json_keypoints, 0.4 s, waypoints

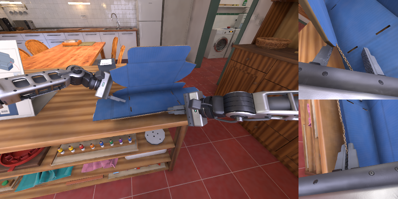R 437 -91 37, 48 68 -55, 64 15 75, 3. L 551 116 42, 20 -81 -54, -71 26 -66, 64. Base. Head 0 38. Camera 125 -1 335, 79 0 -61, 0 -100 0
{"right": {"points": [379.2, -172.7, 102.5, 429.9, -92.3, 28.4, 444.5, -89.0, 45.5]}, "left": {"points": [527.0, 214.0, 107.5, 521.4, 127.3, 14.7, 580.8, 105.1, 69.8]}, "base": [0.0, 0.0, 0.000], "head": [0.000, 0.662]}

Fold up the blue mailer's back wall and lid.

{"right": {"points": [380.4, -169.1, 101.2, 430.8, -89.7, 25.9, 443.7, -86.3, 40.8]}, "left": {"points": [522.9, 211.3, 98.1, 523.1, 128.8, 4.0, 566.1, 102.5, 53.9]}, "base": [0.1, 0.0, 0.000]}
